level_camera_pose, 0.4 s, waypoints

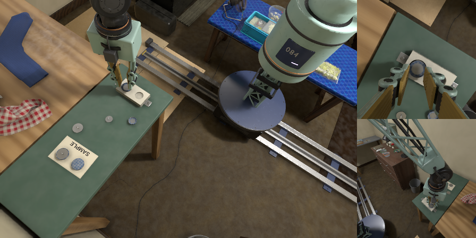R -118 649 444, 0 100 0, 98 0 -20, 31. Camera 712, 10 90 42, 99 -11 0
R470662361500600500598500480031

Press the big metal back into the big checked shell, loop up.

R461657350500600500600500509030
